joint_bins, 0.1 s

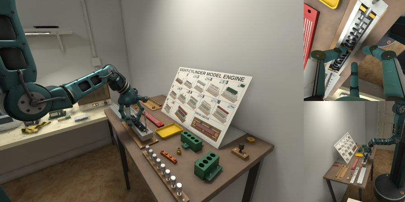R joints 10 -9 110 -19 -65 -150, 375 -85 74, 0 0 -100, -79 61 0, 44, tips 0 -30 152, 26 15 153, -26 15 153. Torso joints 821. Base. Camera -116 -415 395, 85 38 -37, 38 -92 -7

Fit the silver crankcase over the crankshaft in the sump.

127 128 128 127 128 129 76 128 128 128 128 128 128 128 128 128 128 128 128 128
